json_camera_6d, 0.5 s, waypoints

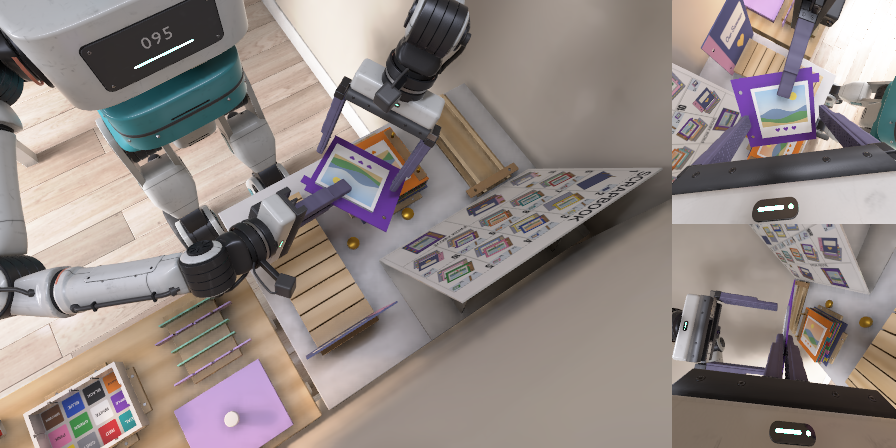R 8 -56 701, 69 -45 57, -31 53 79, 5. L 41 -102 702, -31 53 79, -89 -46 -4, 128. Base. Camera 859, 4 -33 -94
{"right": {"position": [0.008, -0.056, 0.701], "rotation": [0.655, 0.722, -0.224, -0.309, 0.527, 0.792], "gripper": 0.005}, "left": {"position": [0.041, -0.102, 0.702], "rotation": [-0.343, 0.715, -0.610, -0.888, -0.458, -0.038], "gripper": 0.128}, "base": [0.000, 0.000, 0.000]}

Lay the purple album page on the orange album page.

{"right": {"position": [0.008, -0.056, 0.701], "rotation": [0.655, 0.721, -0.223, -0.309, 0.526, 0.792], "gripper": 0.000}, "left": {"position": [0.036, -0.087, 0.721], "rotation": [-0.336, 0.712, -0.617, -0.887, -0.460, -0.047], "gripper": 0.122}, "base": [0.000, 0.000, 0.000]}
